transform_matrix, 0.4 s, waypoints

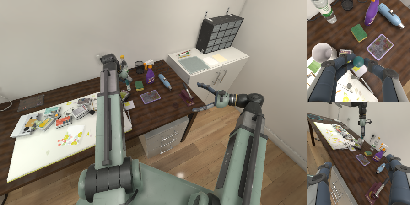R 541 -48 280, 9 94 -32, 91 5 41, 126, tips 0 -75 146, 12 74 147, -12 74 147. L 600 427 207, 43 -1 -90, -2 -100 1, 18, tips 0 19 145, 12 -16 146, -12 -17 147. Camera 32 26 791, 60 21 -78, 34 -94 0
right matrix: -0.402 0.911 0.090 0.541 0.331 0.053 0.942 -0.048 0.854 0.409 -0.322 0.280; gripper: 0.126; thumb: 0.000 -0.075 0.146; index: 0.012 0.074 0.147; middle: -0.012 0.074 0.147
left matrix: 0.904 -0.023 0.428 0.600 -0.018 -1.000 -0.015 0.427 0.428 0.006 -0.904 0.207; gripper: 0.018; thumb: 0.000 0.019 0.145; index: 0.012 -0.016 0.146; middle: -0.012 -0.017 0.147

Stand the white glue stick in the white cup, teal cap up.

right matrix: -0.402 0.911 0.090 0.541 0.331 0.053 0.942 -0.047 0.854 0.409 -0.322 0.280
left matrix: 0.813 0.437 0.384 0.629 0.395 -0.899 0.187 0.586 0.427 0.000 -0.904 0.193; gripper: 0.003; thumb: 0.000 0.013 0.144; index: 0.012 -0.012 0.145; middle: -0.012 -0.013 0.145
